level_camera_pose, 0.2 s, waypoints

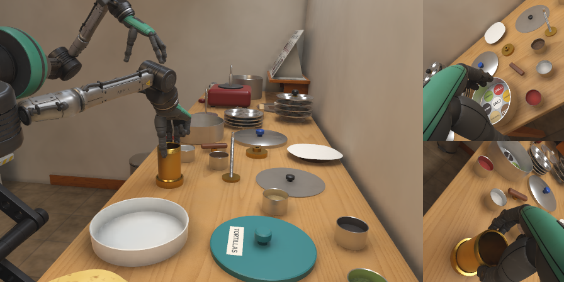R -105 286 804, 1 100 -1, 19 1 98, 53, tips 15 14 124, 24 81 125, 6 82 125, -9 40 63, -21 39 57. L -218 88 1108, 0 100 0, -99 0 12, 96, tips 15 12 123, 21 -106 124, 4 -106 125, -13 -107 122, -28 -104 102. Base. Camera 384, 1 31 95, 100 -2 0
R474571451501600499519501598053t500500500i500500500m500500500r500500500l500500500 L445522527500600500401500512096t500500500i500500500m500500500r500500500l500500500 B500500500

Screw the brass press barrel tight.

R474572451500600499560500580038t503528494i498483497m500483496r500500497l501501497 L446522527
